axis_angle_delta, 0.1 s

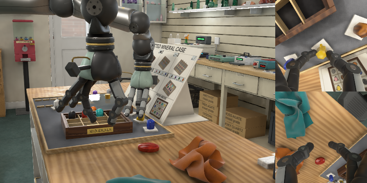R 408 -340 144, 1 0 -100, -63 78 -1, 32, tips 0 -26 145, 23 103 129, 0 24 147, -23 103 129. L 641 -13 44, -5 -7 -100, 58 81 -8, 19, tips 0 20 146, 23 -103 129, 0 -17 149, -23 -103 129. Base. Camera 230 -982 345, 37 90 -21, 93 -38 1

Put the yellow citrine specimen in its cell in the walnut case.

right position: 0.0 0.0 0.0; thumb: 0.0 0.0 0.0; index: 0.0 0.0 0.0; middle: 0.0 0.0 0.0; ring: 0.0 0.0 0.0
left position: 0.0 0.0 -0.1; gripper: 0.3; thumb: 0.0 -1.4 -0.6; index: 0.0 0.0 0.0; middle: 0.0 1.8 -0.7
base: 0.0 0.0 0.0
